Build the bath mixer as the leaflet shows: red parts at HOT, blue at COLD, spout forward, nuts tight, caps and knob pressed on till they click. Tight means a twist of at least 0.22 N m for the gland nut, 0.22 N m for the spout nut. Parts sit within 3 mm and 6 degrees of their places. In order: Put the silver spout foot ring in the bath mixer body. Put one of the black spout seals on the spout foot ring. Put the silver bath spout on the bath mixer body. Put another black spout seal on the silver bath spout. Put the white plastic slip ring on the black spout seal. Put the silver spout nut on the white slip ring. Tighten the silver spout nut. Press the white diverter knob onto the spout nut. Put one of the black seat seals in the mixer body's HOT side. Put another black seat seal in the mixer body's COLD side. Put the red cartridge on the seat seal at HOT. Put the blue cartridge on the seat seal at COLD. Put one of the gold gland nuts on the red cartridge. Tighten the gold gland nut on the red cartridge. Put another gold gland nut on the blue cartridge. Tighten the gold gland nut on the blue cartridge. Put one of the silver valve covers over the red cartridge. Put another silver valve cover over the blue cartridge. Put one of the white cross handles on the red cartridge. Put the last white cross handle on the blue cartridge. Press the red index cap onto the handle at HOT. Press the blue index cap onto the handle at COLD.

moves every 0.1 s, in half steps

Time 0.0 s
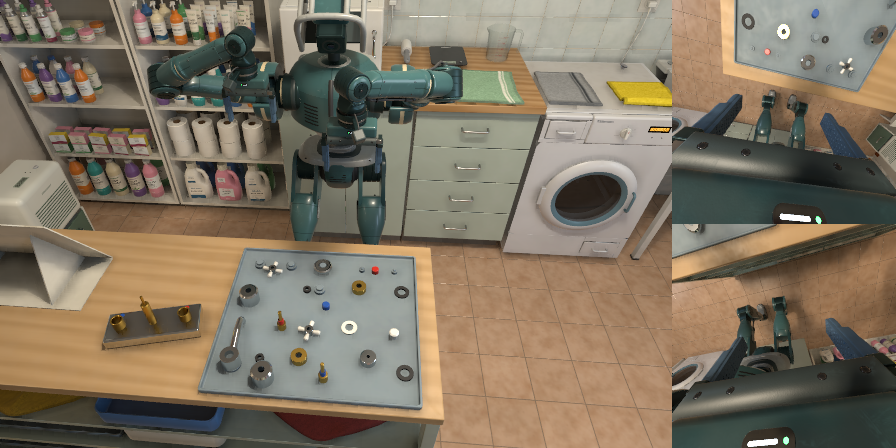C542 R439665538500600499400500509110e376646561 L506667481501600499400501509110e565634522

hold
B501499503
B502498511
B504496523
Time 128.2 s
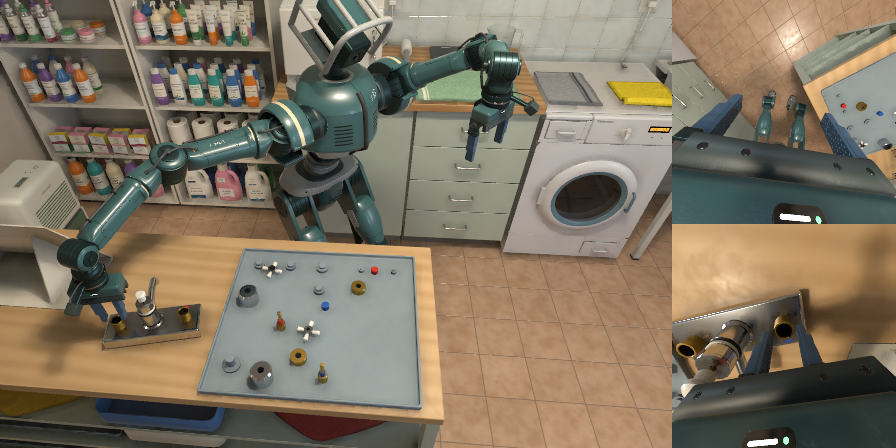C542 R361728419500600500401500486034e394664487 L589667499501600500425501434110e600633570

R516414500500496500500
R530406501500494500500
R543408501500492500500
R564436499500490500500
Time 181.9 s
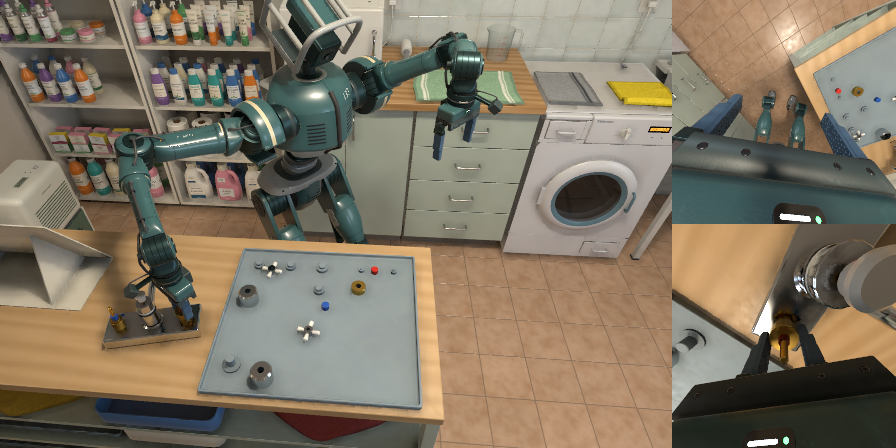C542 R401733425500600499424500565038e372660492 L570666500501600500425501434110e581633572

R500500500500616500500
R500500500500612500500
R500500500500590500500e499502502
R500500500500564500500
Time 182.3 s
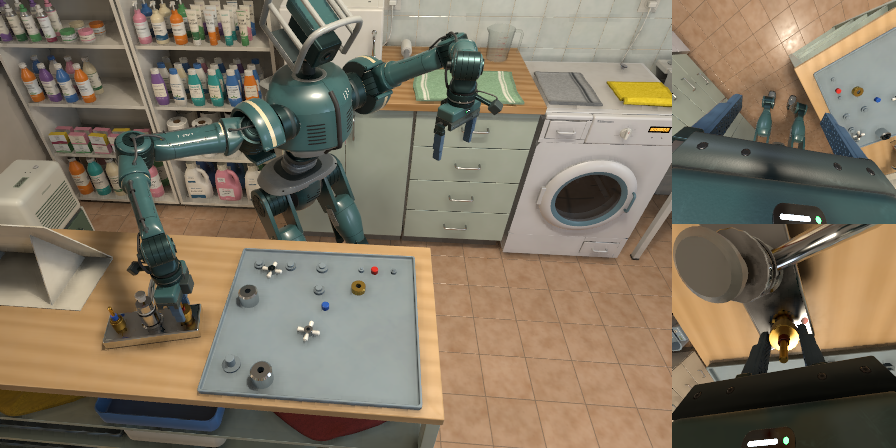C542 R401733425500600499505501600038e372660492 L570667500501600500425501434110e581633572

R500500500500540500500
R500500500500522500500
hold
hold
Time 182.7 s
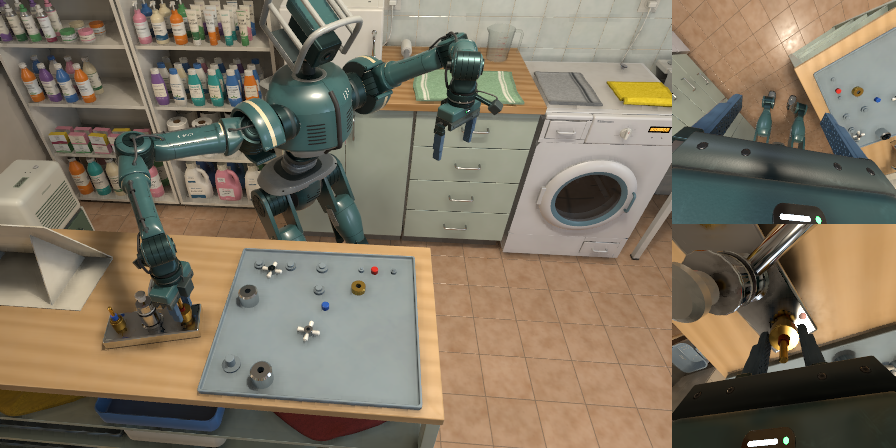C542 R401733425500600499523501597038e372660492 L570667500501600500425501434110e581633572

R500500500500500500500
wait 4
R500500500500504500500
R500500500499508502500
hold
hold
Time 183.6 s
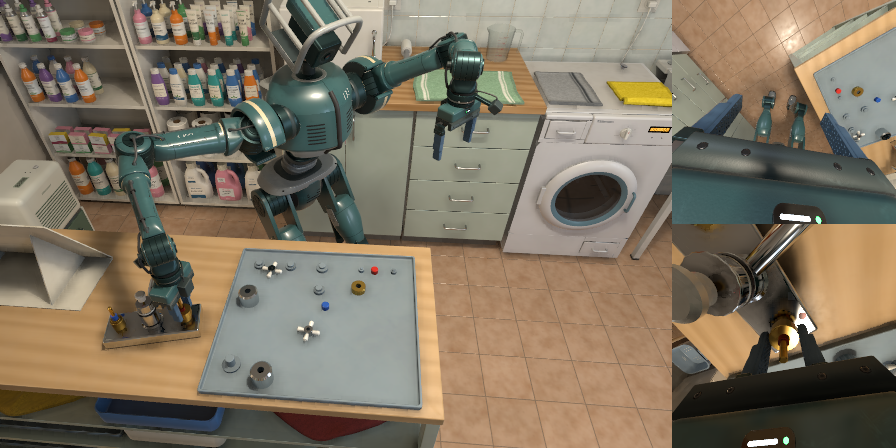C542 R401733425500600499524501597038e372660492 L570667500501600500425501434110e581633572

R500500500500504500515
hold
hold
hold
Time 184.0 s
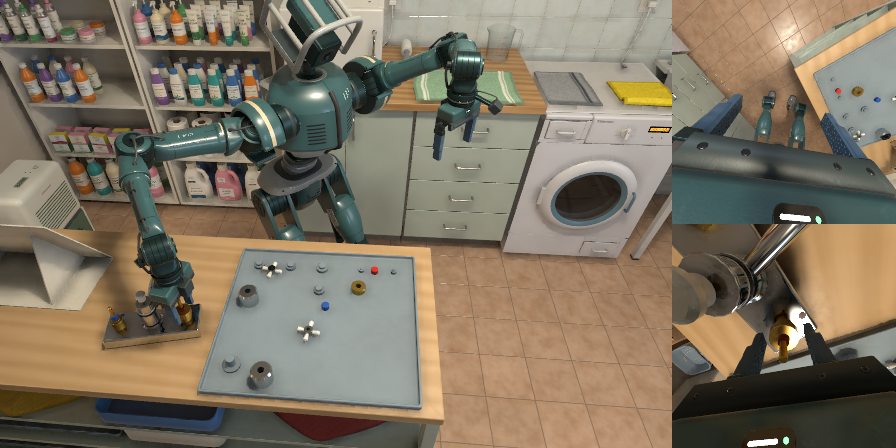C542 R401733425500600499526501597053e372660492 L570667500501600500425501434110e581633572

R500496500
R500476500
R500450500
R502422501
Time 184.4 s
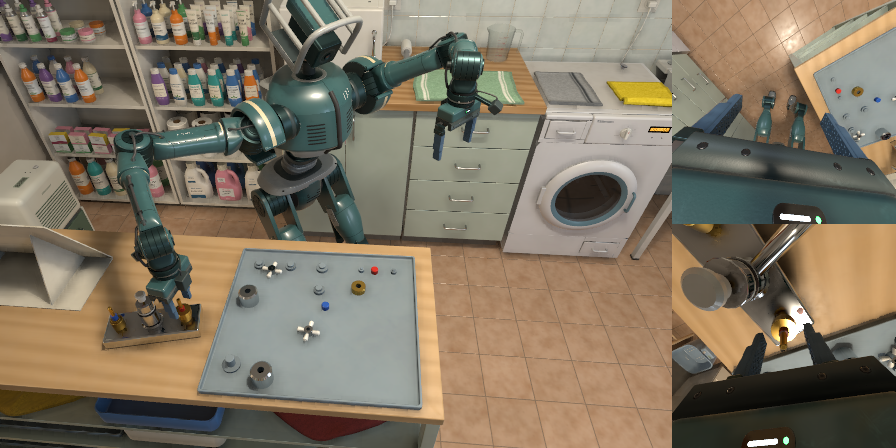C542 R401725425500600499526501597053e372659493 L570667500501600500425501434110e581633572

R507410501500494500500
R528436507500470500500
R554474512502446501500
R579500519502436501500
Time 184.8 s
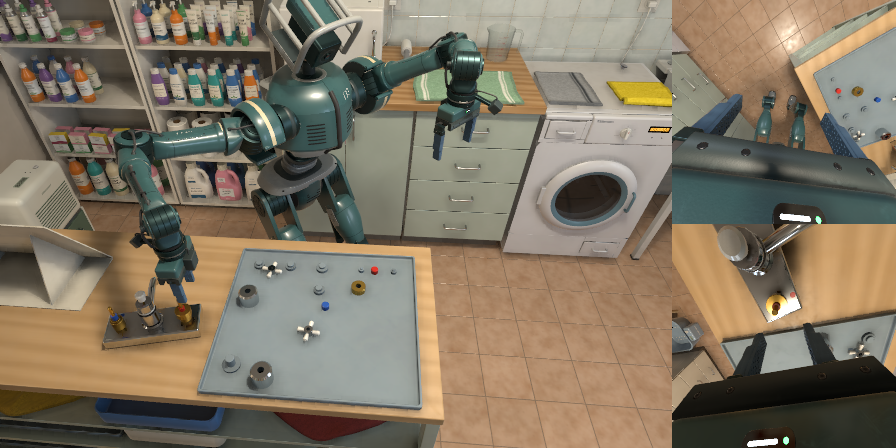C542 R409714427499600499499501600053e372659493 L570666500501600500425501434110e581633572

R594508523501436498500
R603512525501438498500
R603514525500444500500
R603512525500440500500
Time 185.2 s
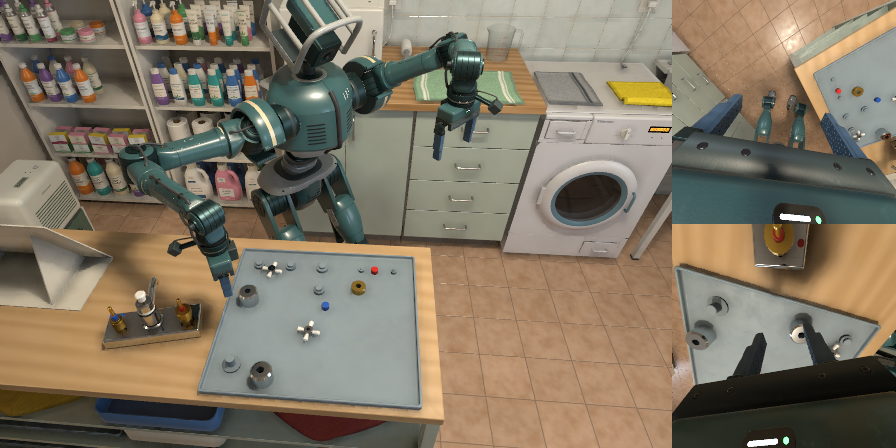C542 R432717432500600499455501589053e376664486 L570667500501600500425501434110e581633572

R604512526501432498500
R604512526501430498500
R605512524500430500500
R605512524500428500500
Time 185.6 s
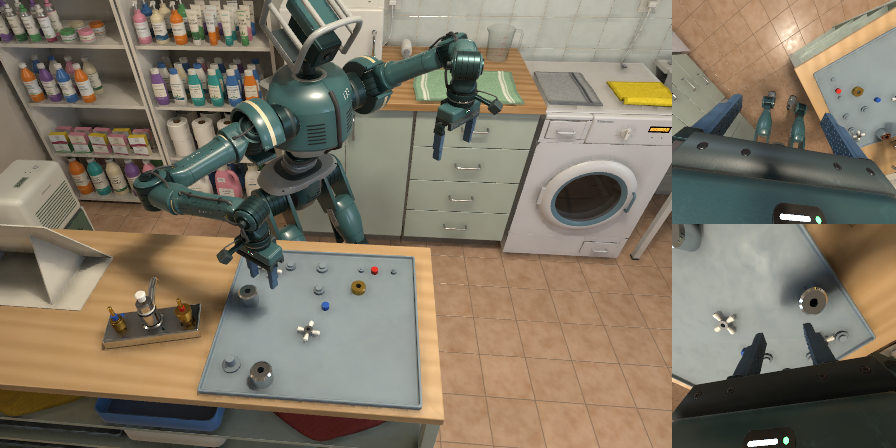C542 R455719438500600499415500553053e387675474 L570666500501600500425501434110e581633572

R604512526501428498500e575548447
R603510525501430498500e581542452
R603512525500430500500e589538455
R603514525500430500500e591536462
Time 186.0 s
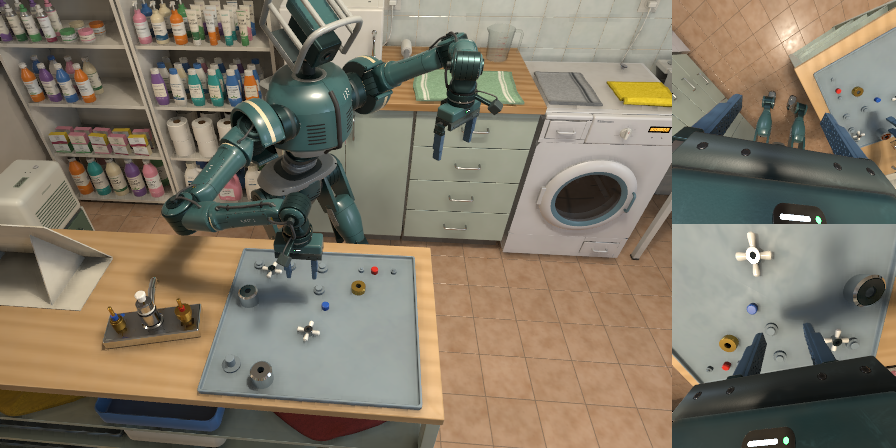C542 R475721443500600500400500508053e404685463 L570667500501600500425501434110e581633572

R605512524500428500500e593520466
R604510523500430500500e593504472
R603512525501430498500e593506479
R594520523501432498500e587510487
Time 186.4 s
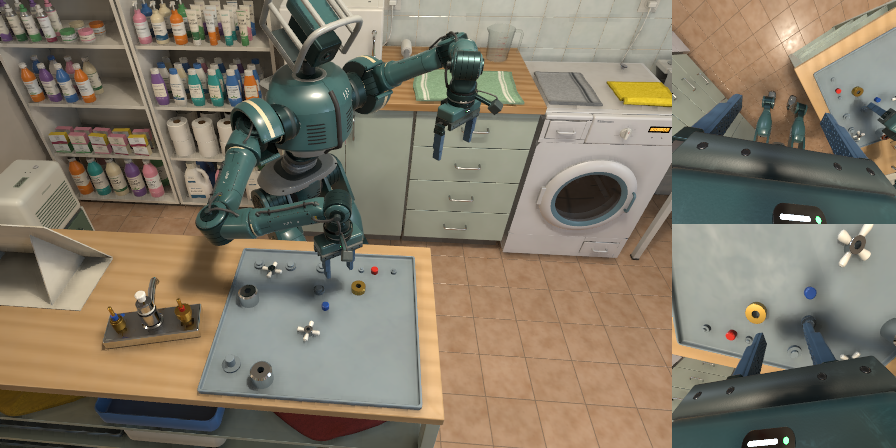C542 R500725450500600500414500450053e426688457 L570667500501600500425501434110e581633572

R579526519500442500500
R550528511498466499500
R521528506500488497500
R504520501
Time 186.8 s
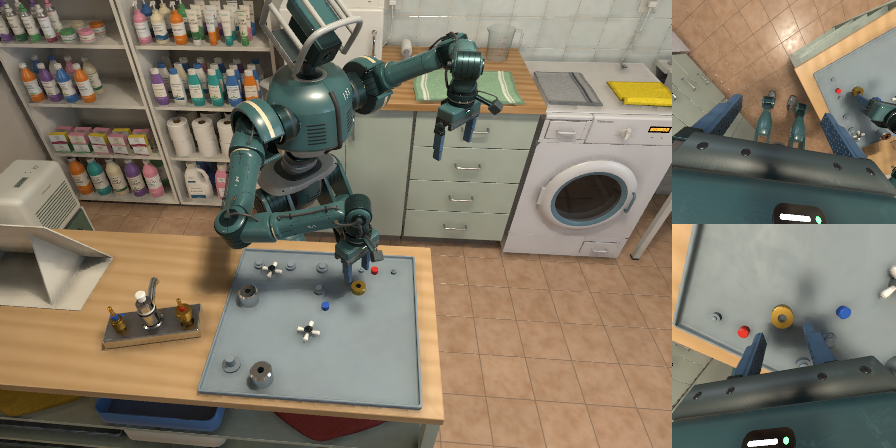C542 R509730452500600500427500432053e436691456 L570666500501600500425501434110e581633572

R502510501
R502504501
R500502500
hold
hold
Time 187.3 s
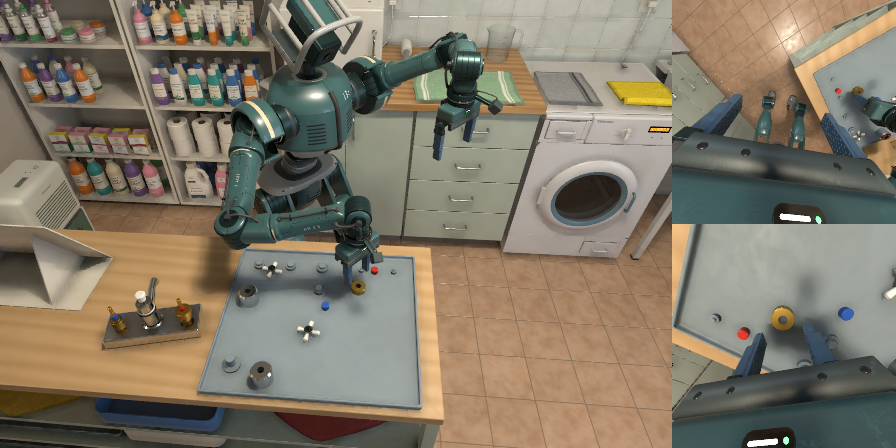C542 R510731452500600500426500432053e436692456 L570667500501600500425501434110e581633572

hold
R502520497
R507538495
R507546495
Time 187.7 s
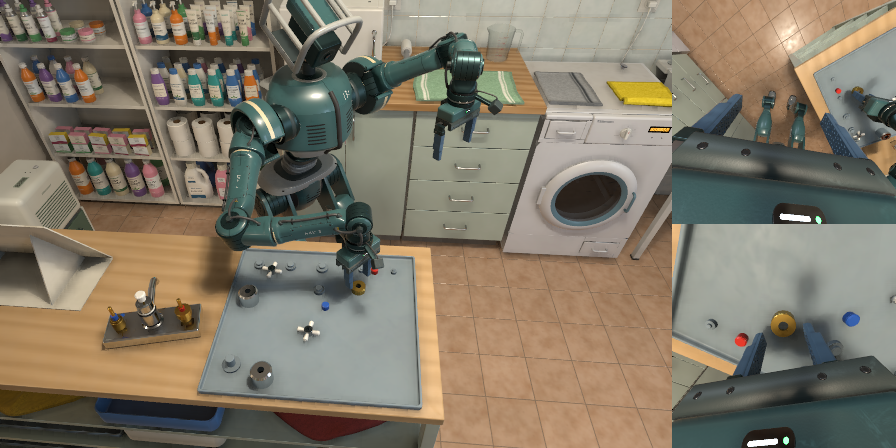C542 R511737451500600500426500432053e436693457 L570667500501600500425501434110e581633572

R502544497
R500536500
R500524500
R500512500
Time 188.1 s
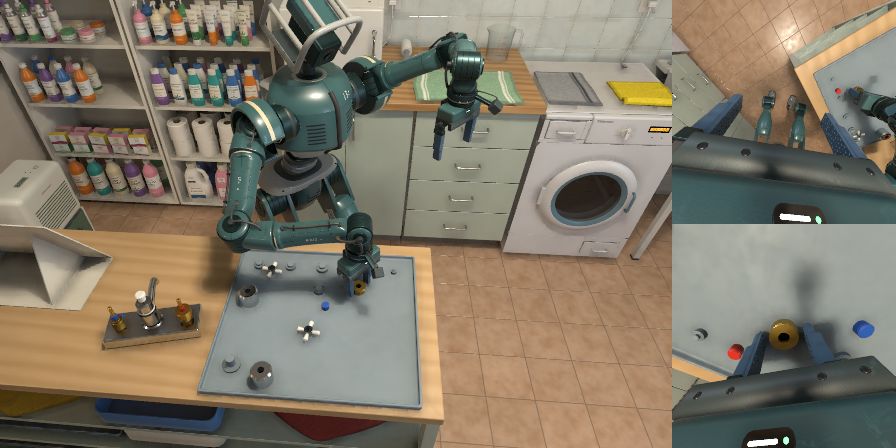C542 R511744451500600500426500432053e436696458 L570667500501600500425501434110e581633572

hold
hold
R500500500500500500470
hold
hold
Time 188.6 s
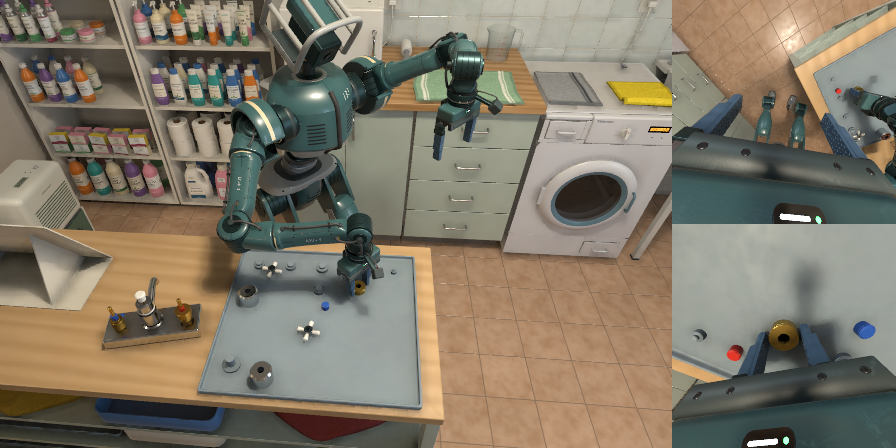C542 R511744451500600500426500432040e436696458 L570667500501600500425501434110e581633572

hold
hold
hold
R498494499
R496474499
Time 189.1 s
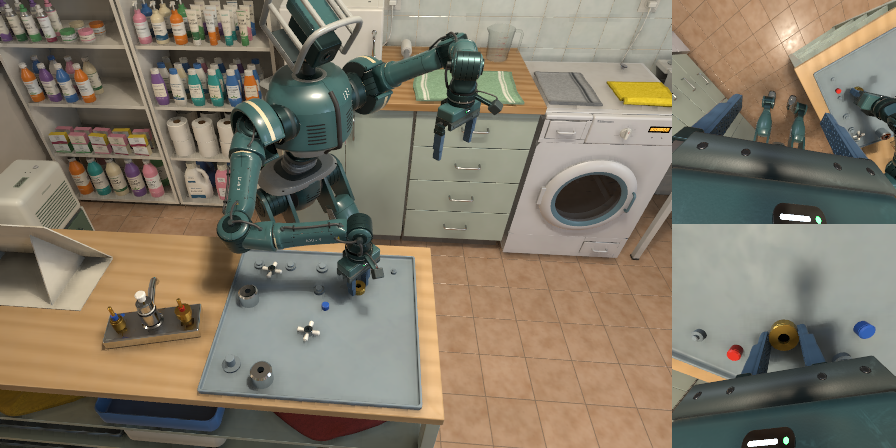C542 R511744451500600500426500432038e436696458 L570667500501600500425501434110e581633572

R487454497
R455448490500502500500
R418454484
R399462479502504501500
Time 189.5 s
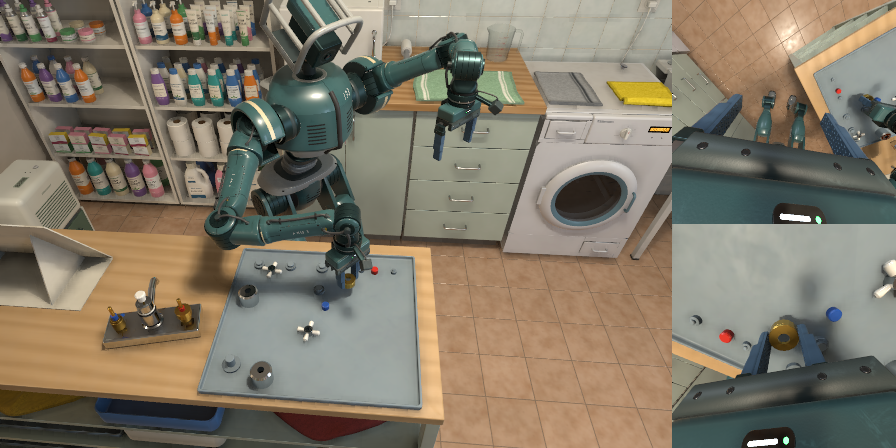C542 R501733449501600500426500433038e427692457 L570667500501600500425501434110e581633572

R396472480
R396476480500504503500
R394474480499504502500
R395474478500504500500
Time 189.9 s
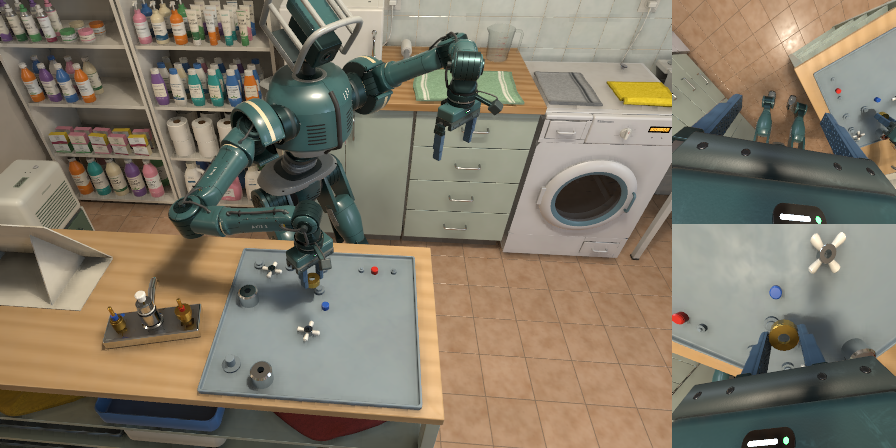C542 R478727444500600499424500435038e406685462 L570667500501600500425501434110e581633572

R395474478
R395474478502504501500
R392474479
R394474480500504500500
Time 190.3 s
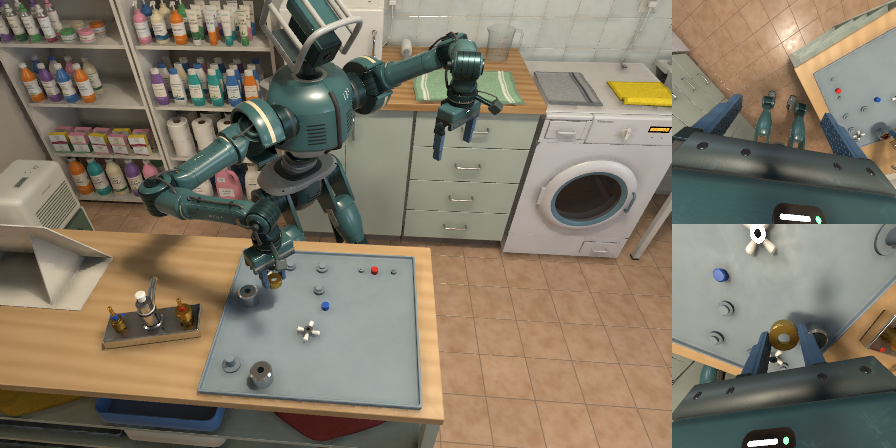C542 R454722439500600500422500437038e388676473 L570667500501600500425501434110e581633572

R395474478500504500500
R396474477500504500500
R395472478
R395474478500504500500e465472551
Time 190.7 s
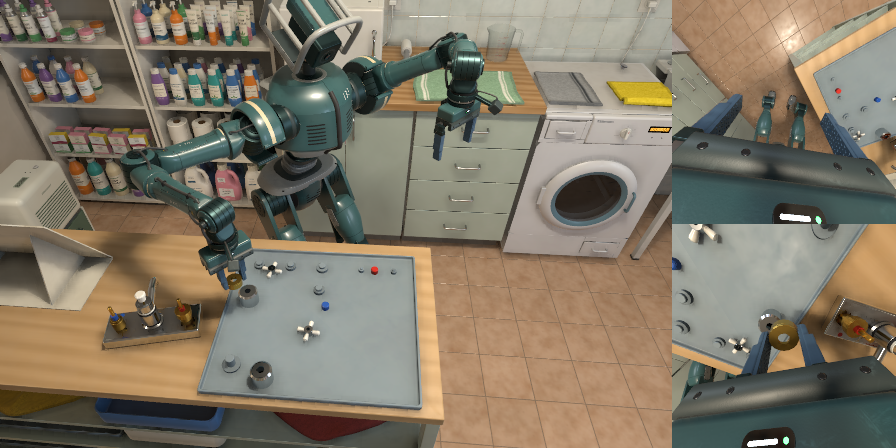C542 R434717435500600500421500439038e376665485 L570667500501600500425501434110e581633572

R395474478
R395474478499504502500
R395474478500504503500
R395476478
